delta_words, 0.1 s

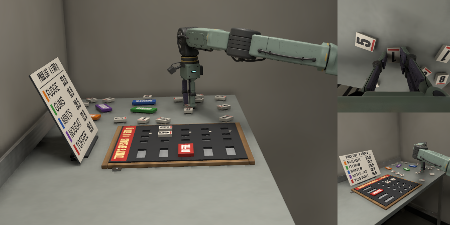R 66 457 2071, 0 100 0, -30 0 95, 31. Base. Camera 485, -1 23 97, 100 4 0

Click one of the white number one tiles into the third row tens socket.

R up 7 close 8
